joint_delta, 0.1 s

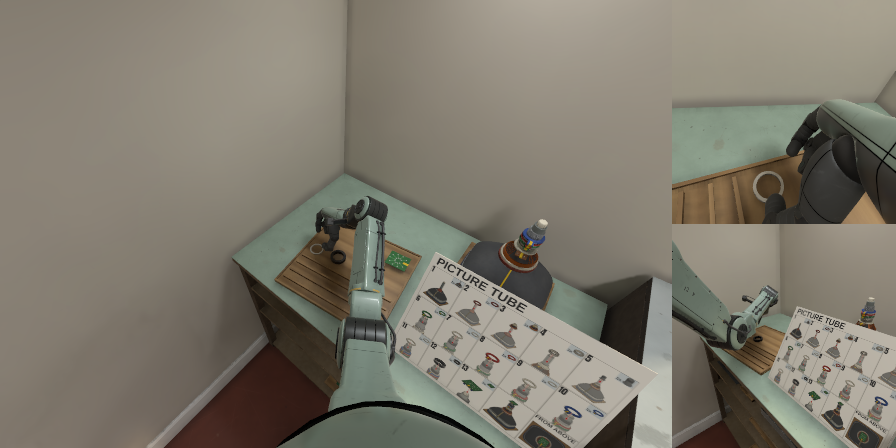R joints -19 35 66 34 -75 -17, 667 358 67, -28 29 -92, 73 68 -1, 34, tips 21 20 134, 21 93 136, 8 52 90, -13 48 80. Torso joints 599. Base. Camera 103 35 819, 62 30 -72, 43 -90 0

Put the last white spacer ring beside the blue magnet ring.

R487498471504541495501t500500500m500500500r500500500 B500500500
